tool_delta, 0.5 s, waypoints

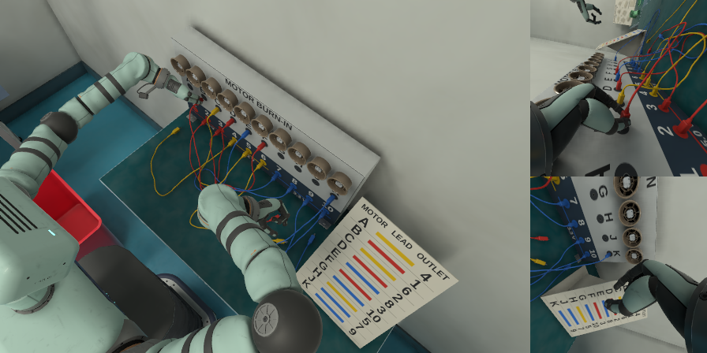R 64 772 257, 42 82 -39, 68 0 73, 12, tips 13 22 104, 13 57 105, 6 36 62. L -188 890 728, 57 79 24, -70 31 64, 1, tips 14 -30 104, 14 -49 105, 6 -37 52. Base. Camera 1075, 3 89 45, 100 -4 0

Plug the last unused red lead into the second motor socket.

R500500500500500500501t500500500i500501500m500500500 L497501502500500500499t503474487i505526486m500500501 B500500500
